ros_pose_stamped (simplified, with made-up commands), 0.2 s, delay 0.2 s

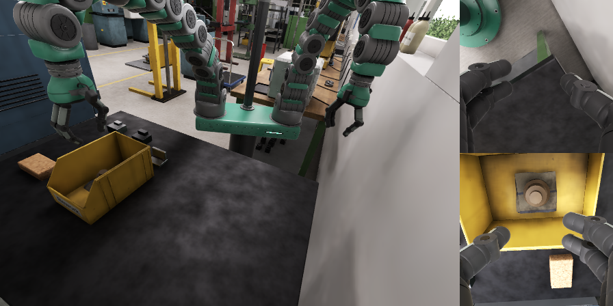R 655 -482 201, 0 0 -100, 89 -45 0, 50, tips 0 -34 145, 12 33 147, -12 33 147. L 488 257 201, 0 0 -100, 88 47 0, 46, tips 0 32 146, 12 -31 147, -12 -31 147. Camera 1111 -136 512, -80 5 -59, -2 99 10
right_pose: {position: {x: 0.6555, y: -0.4823, z: 0.2009}, orientation: {x: -0.851, y: -0.525, z: -0.002, w: 0.000}}
right_gripper: {position: 0.0496}
right_thumb: {thumb_x: 0.0000, thumb_y: -0.0340, thumb_z: 0.1455}
right_index: {index_x: 0.0115, index_y: 0.0326, index_z: 0.1466}
right_middle: {middle_x: -0.0115, middle_y: 0.0327, middle_z: 0.1466}
left_pose: {position: {x: 0.4877, y: 0.2571, z: 0.2014}, orientation: {x: -0.514, y: -0.858, z: 0.000, w: 0.000}}
left_gripper: {position: 0.0459}
left_thumb: {thumb_x: 0.0000, thumb_y: 0.0321, thumb_z: 0.1456}
left_index: {index_x: 0.0115, index_y: -0.0312, index_z: 0.1468}
left_middle: {middle_x: -0.0115, middle_y: -0.0307, middle_z: 0.1468}

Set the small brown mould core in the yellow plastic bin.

finished: true
